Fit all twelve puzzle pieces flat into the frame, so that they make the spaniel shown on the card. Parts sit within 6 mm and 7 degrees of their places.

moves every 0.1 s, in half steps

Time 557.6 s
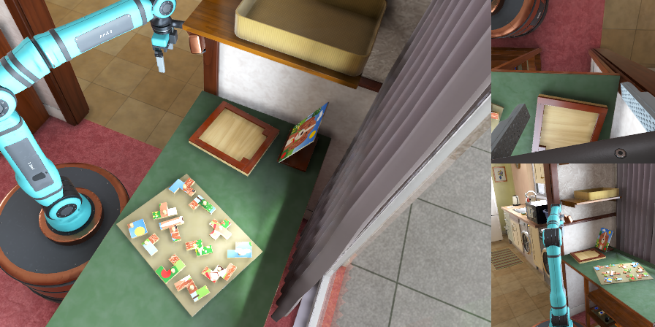C557 R447739508500600500513500599110

R499498497500500500460
R500502489501500498460
R504510476499500496460
R511522451499502491460
R521538423497502484460
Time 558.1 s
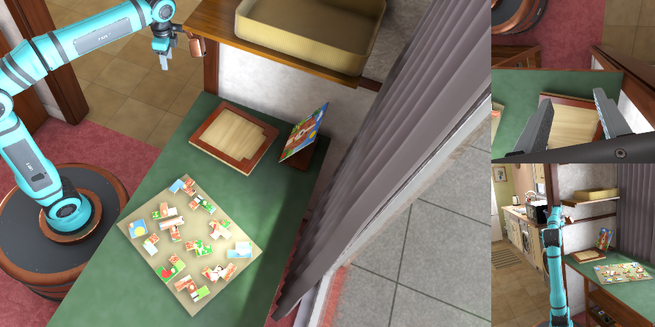C557 R449742504502600500514500599037

R528552395497502478473
R532560380497504471500
R535566370496504469500
R536568368494504468500
R537568367494504468500
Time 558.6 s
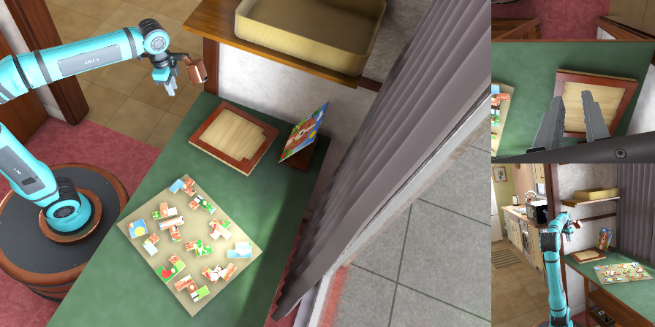C557 R456754480520598497516500599021

R537568365494504468500
R537568365494504468500
R537568367492504468500
R537570367492504468500
R537568367492504468500
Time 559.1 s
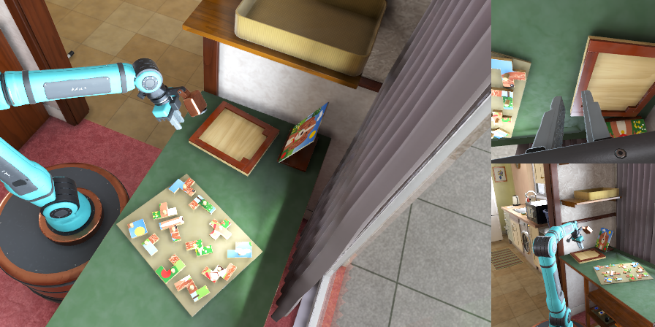C557 R463767457538592493518500598021

R537570367492504468500
R537568367492504468500
R537568367492504468500
R538568367492504468500
R542566369492504468500
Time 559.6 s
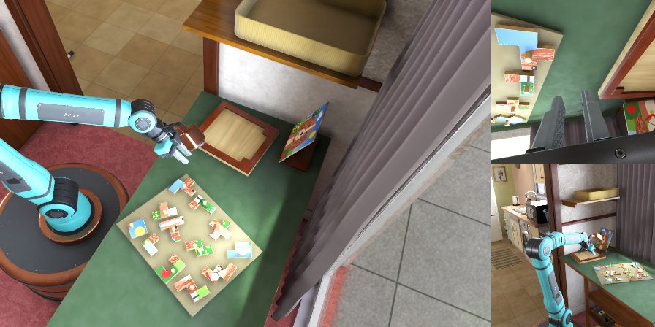C557 R471782428558580488521500598021

R546564370492504468500
R551560374492504469500
R554554377491504471500
R552544395493504476500
R541532419496502482500
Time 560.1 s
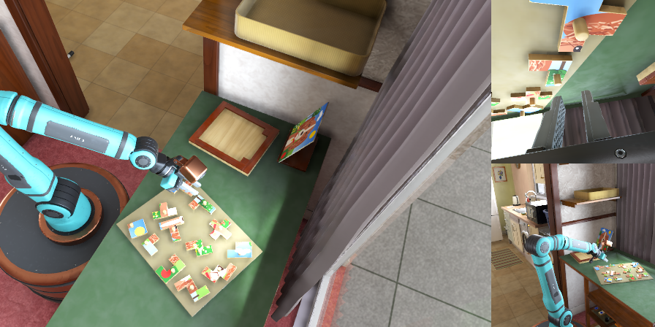C557 R481793407571569484523500597021

R528518446
R514508471498502493500
hold
hold
hold
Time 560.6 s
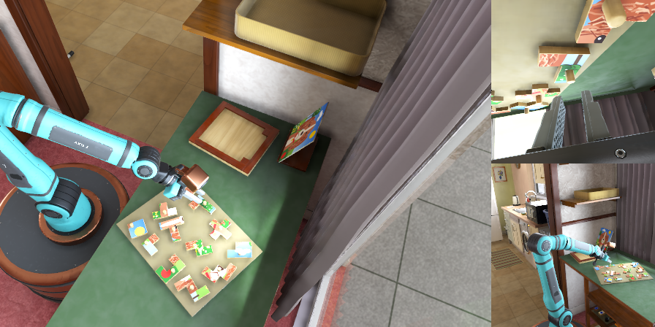C557 R484795400574565482524500597021

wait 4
R498496499
hold
hold
R497496501
hold
hold
hold
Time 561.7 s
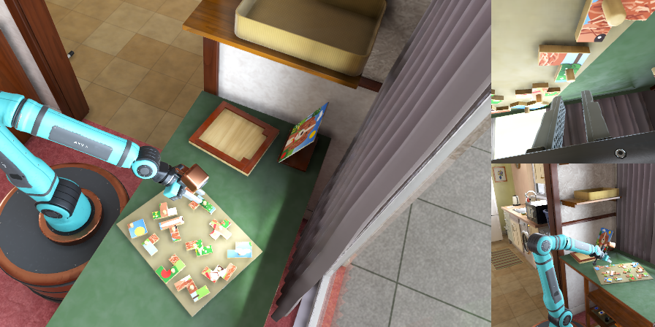C557 R484795400574565482524500597021

R501506498
R505514498
R514528496
R518538496
R518538496
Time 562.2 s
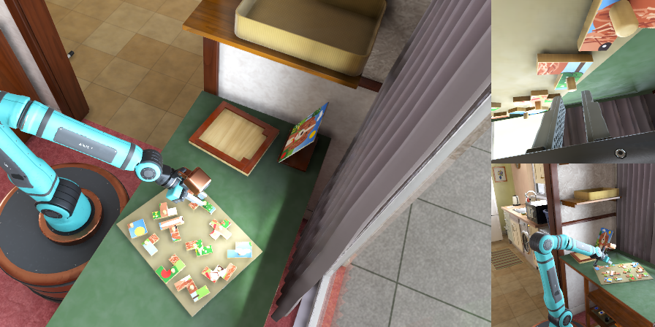C557 R487800399574565482524500597021

R513532498
R509518499
hold
hold
hold
hold
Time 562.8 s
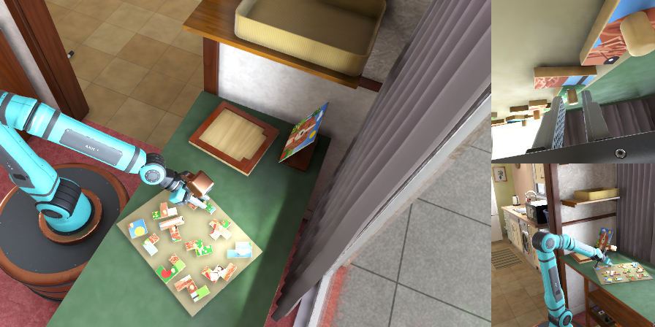C557 R488803399574565482524500597021

R497498501498500499478
hold
hold
R498498499500500500500
R498490499
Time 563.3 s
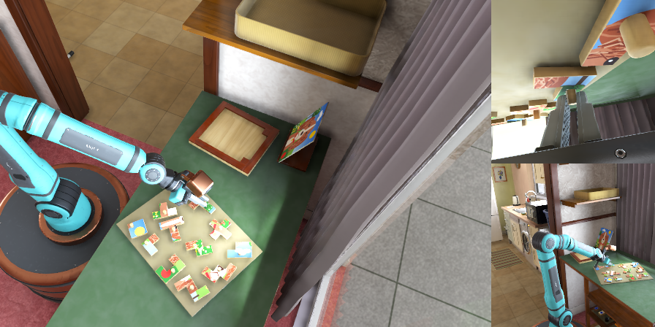C557 R488803399574564482524500597010

R498476499
R499452502
R501422504500498500500
R510412525
R527420556500496500500
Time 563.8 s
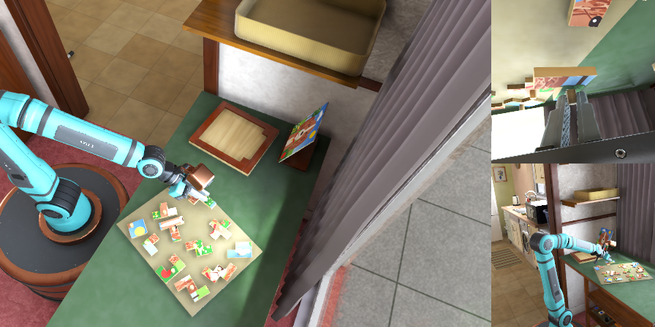C557 R489792401574565482523500597010

R543444587500496500500
R554468610500494500500
R560486623
R561494628501494498500
R563496628501494498500
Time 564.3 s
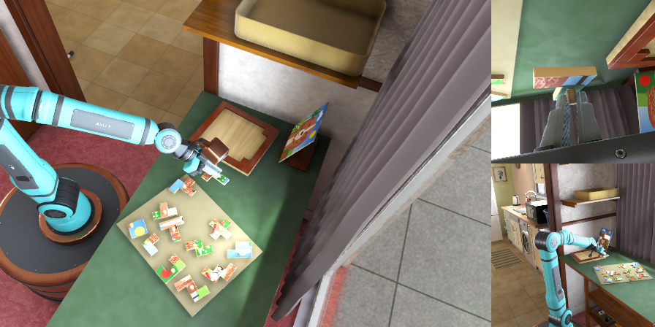C557 R500787422575565484520501598010

R563498628501494498500
R563496628503494499500
R563498628502494501500
R561498628502494501500
R561498628500494500500
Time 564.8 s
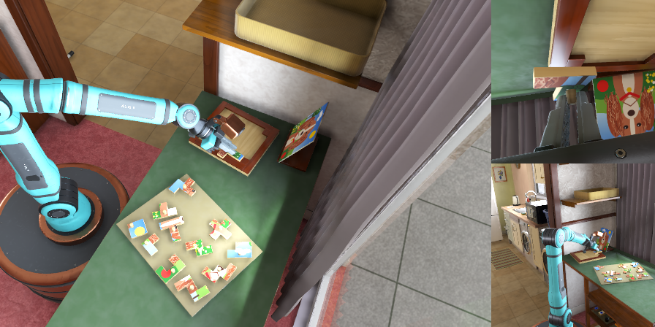C557 R513787448575565487517500599010

R561498628501494498500
R563498628501494498500
R563498628501494498500
R563498628500494500500
R559504622500494500500
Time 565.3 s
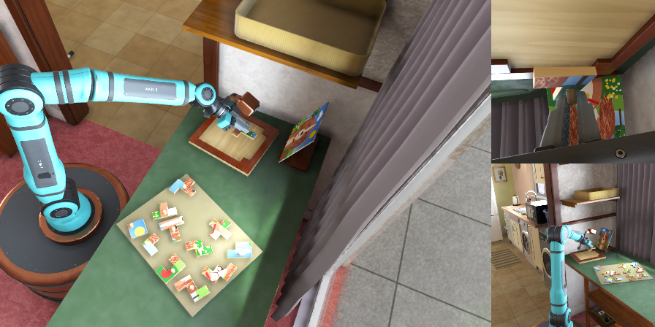C557 R526787473575565489513501599010

R556514613502494501500
R544524592
R530530564503496499500
R516526538
R507516517501498498500
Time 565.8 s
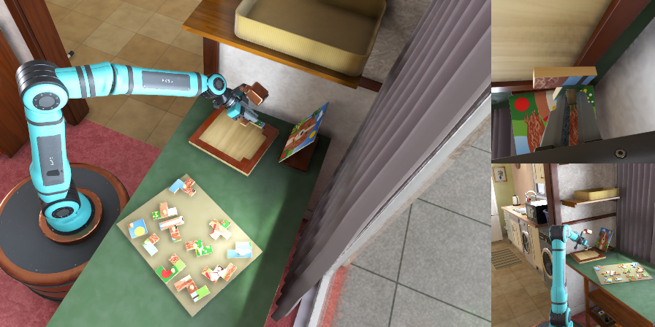C557 R533792488576565492511500599010

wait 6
R499496497
hold
hold
R497498497
R499504497
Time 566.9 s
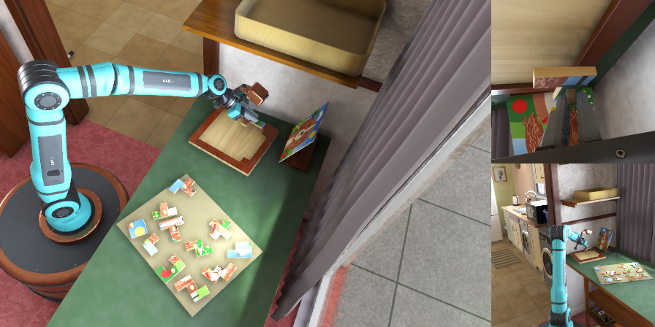C557 R534793489576565492510500599010

R499508497
R499512497
R499512497500498500500
R499514497
R499514497
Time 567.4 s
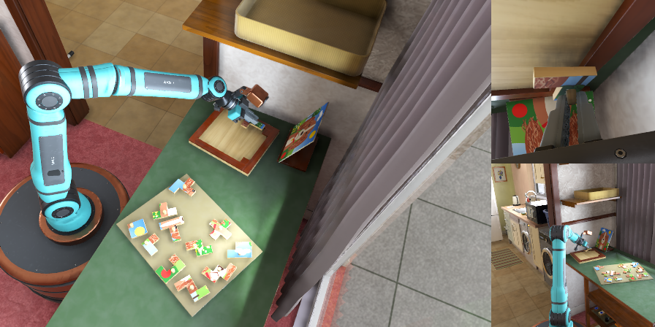C557 R534796489576565493510500600010

R499514497
R496512499
R496510499
R496506499
R498506499
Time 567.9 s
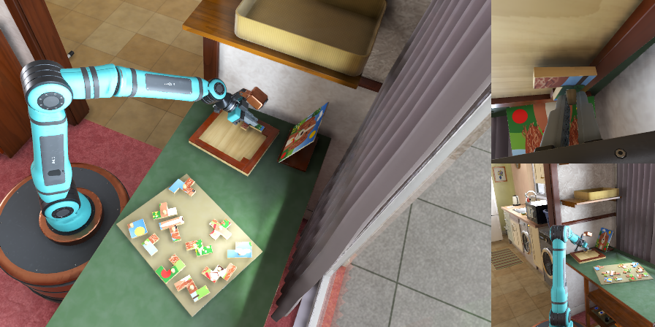C557 R534799489576565493509500600010

R499506497
R500508500
R500510500
hold
hold
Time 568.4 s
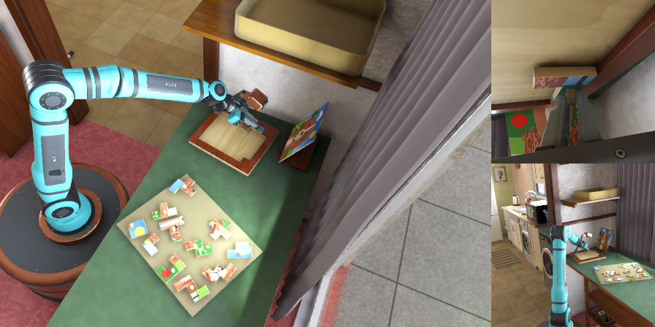C557 R534801489576565493509500600010

hold
R499498497
hold
hold
R498496499500500500512
R498496499
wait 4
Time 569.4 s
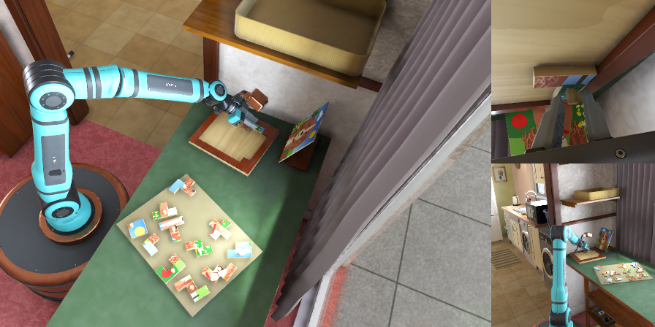C557 R534801489576565493509500600022

hold
R496486499
R494472498
R488448487500504500500
R482426468500506500500
R476430434500510500500
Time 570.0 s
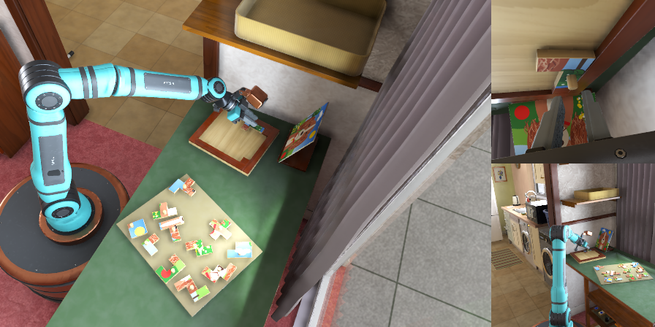C557 R533795487576565491511500599022

R476452400500512500500
R475476372500514500500
R476490358500514500500
R475494353499514497500
R476496352498516499500
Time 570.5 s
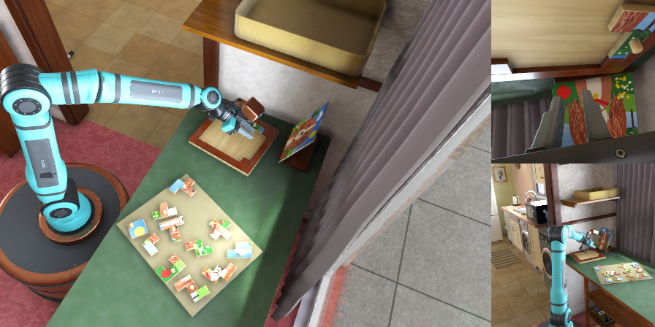C557 R529789464575565485519500598022

R476498352498516499500
R476498352500516500500
R474498351500516500500
R476496352500516500500
R476496352498516499500
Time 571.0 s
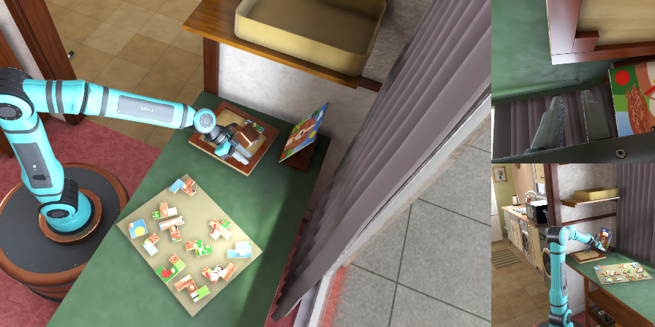C557 R524789435573565478529500596022

R476496352498516499500
R476498352498516499500
R476498352500514500500
R476498352500514500500
R476496352500516500500
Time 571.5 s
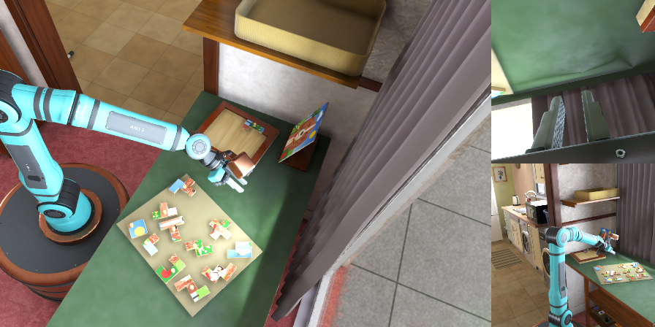C557 R520789406571564471538500592022

R478498352498516499500
R478502352498516499500
R484510352498516499500
R488518354500516500500
R494528360500514500500
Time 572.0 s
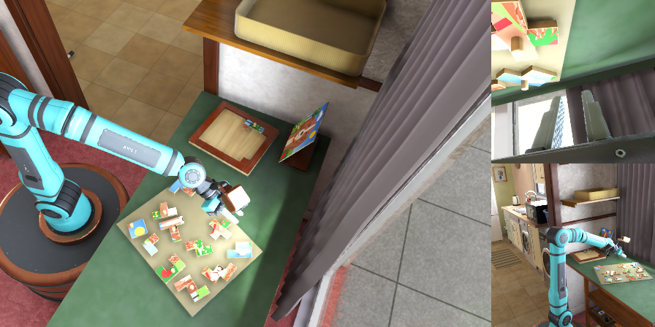C557 R517790380568564464547500588022

R500534368498514499500
R504532393498512499500
R505528419
R503518450
hold
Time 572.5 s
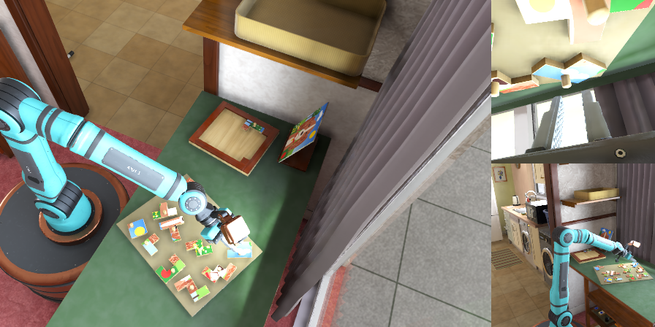C557 R517797356565564459554500584022

hold
hold
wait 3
R499496502
R499496504
hold
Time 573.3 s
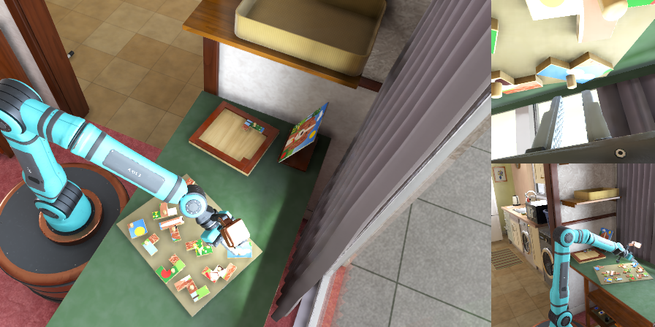C557 R517798355565564458554500584022

R499498504
R499498502
hold
hold
R500502500
R503508499
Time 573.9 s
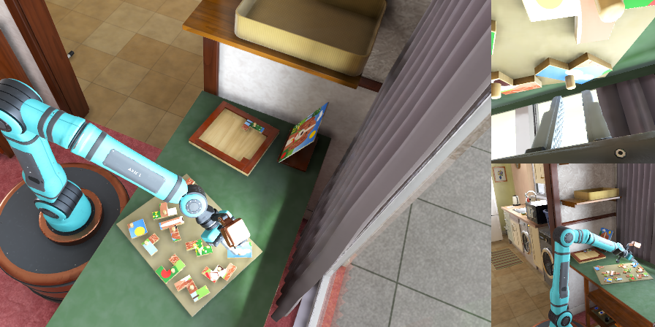C557 R517798355565564458554500584022

R508518494
R511524493500502500500
R511524493
R508520494
hold
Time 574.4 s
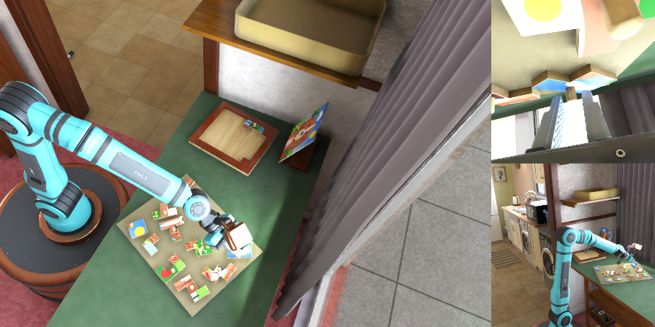C557 R519802354564564458555500584022

R501504498
hold
hold
R499498502500500500478
hold
hold
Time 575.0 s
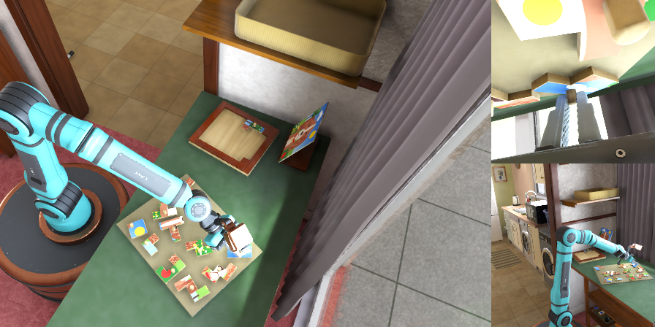C557 R520803354564564458555500584009

hold
R498494499
R498482499
R499462502500498500500
R500430513500492500500
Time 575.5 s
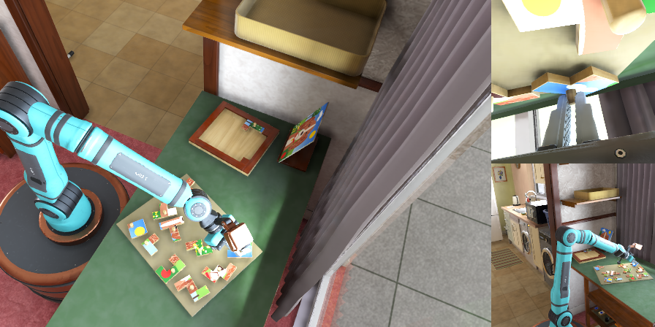C557 R520801354564564458555500584007

R502408530500484500500
R509418571500474500500
R516444610501468498500
R522472641501464498500
R524488653501464498500
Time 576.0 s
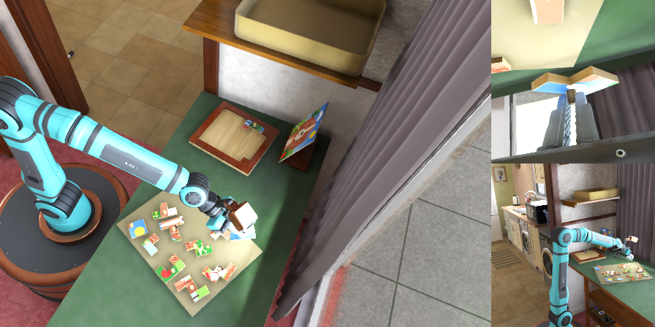C557 R522789368570564469541500591007

R524494659500462500500
R524498661500462500500
R523500663500462500500
R523500663503462499500
R523500663503462499500
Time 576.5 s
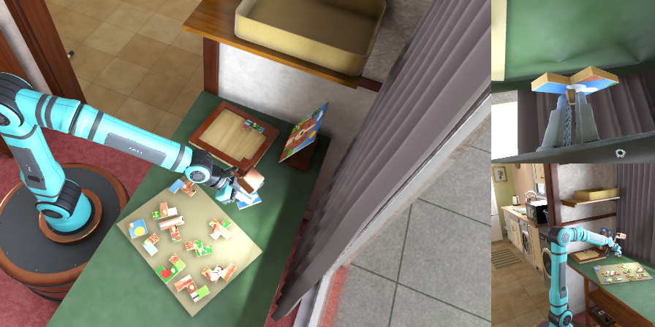C557 R527788399576564486517501599007

R523498663503462499500
R523498663500462500500
R524498661500462500500
R524498661500462500500
R524498661502462501500
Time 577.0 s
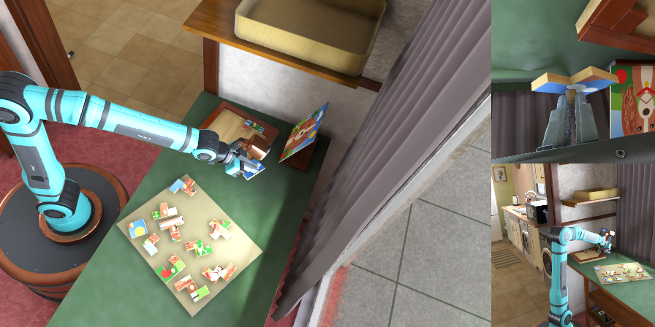C557 R532788430576564506492501600007

R523500663502462501500
R522502660502462501500
R520508653503464499500
R518518640503466499500
R515528607503474499500
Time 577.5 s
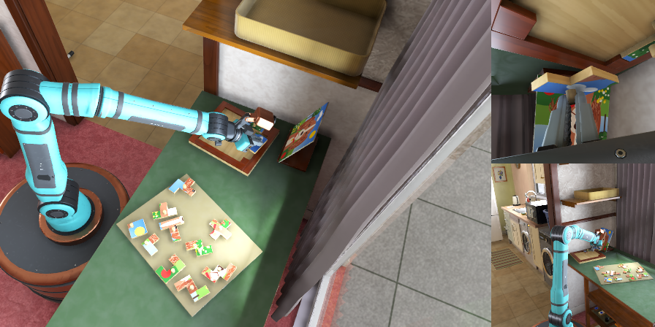C557 R537790461573564524468501595007

R510532574
R504526537500492500500
R500514517500496500500
hold
hold
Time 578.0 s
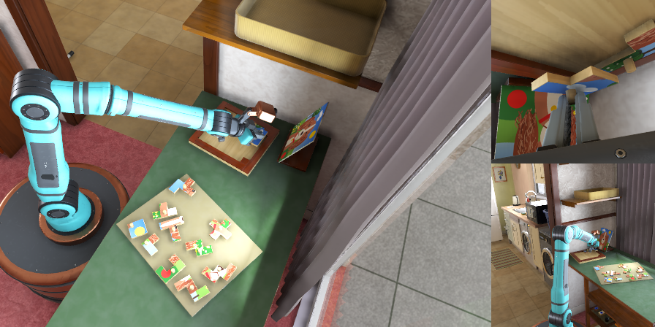C557 R538794470571564530461501592007

hold
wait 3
R497498497
R498498495
hold
hold
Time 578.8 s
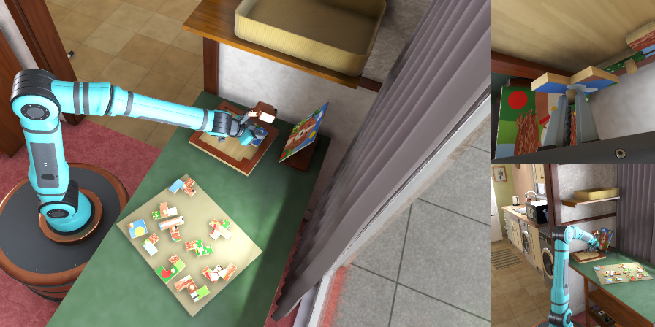C557 R538795470571564530460501592007

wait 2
R498498499
R498504499
R498508499
R498512499
R498512499
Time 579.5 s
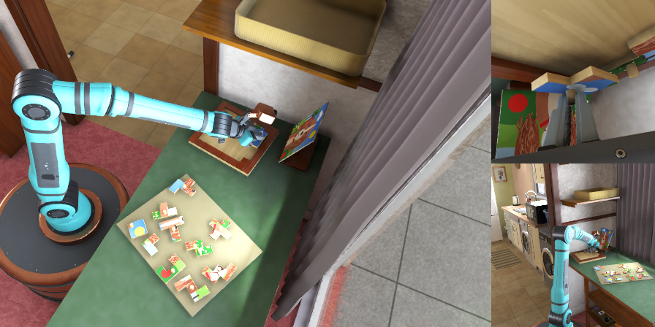C557 R538796470571564530461501592007

R498512499
R498510499
R499510497
R499508497
R499506497
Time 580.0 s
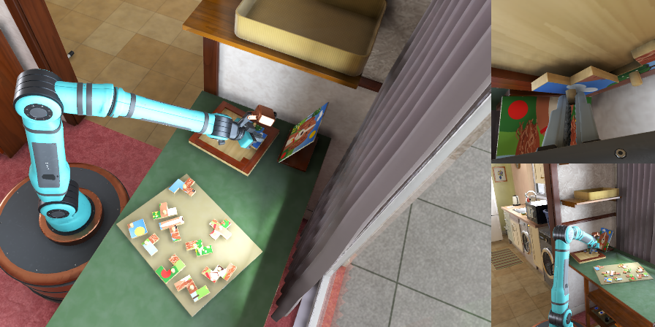C557 R538799470571564530460501592007

R498506499
R500508500
R502510501
hold
hold
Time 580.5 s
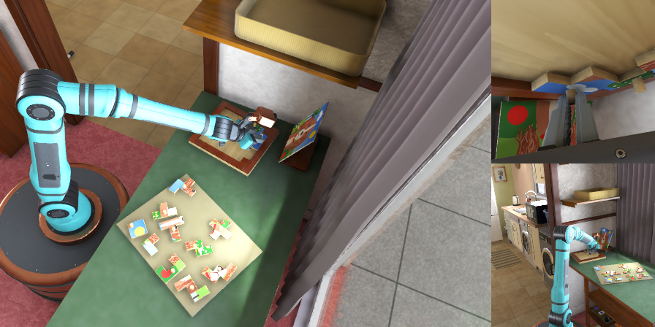C557 R539801470571564530460501592007

hold
hold
R498498499500500500515
hold
hold
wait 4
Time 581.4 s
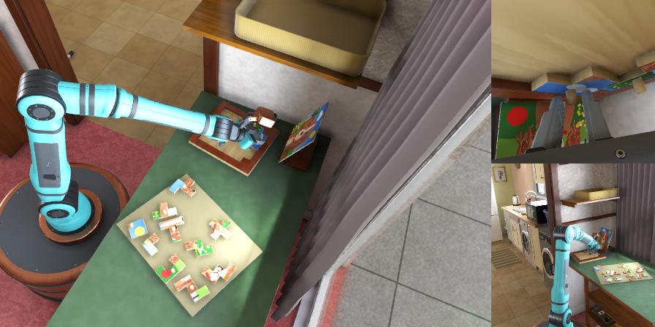C557 R539801470570564530460501592022

hold
R496490499
R495476496500502500500
R489456490500506500500
R480434472500516500500
R468428446501528498500
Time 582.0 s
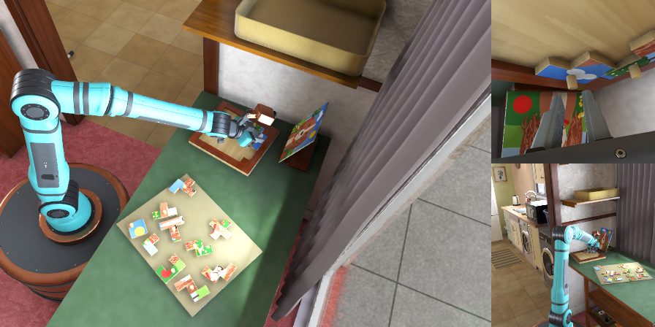C557 R537795468572565527465500594022

R457444411501538498500
R448466382501546498500
R442484363500548500500
R440492358500550500500
R439496353500552500500
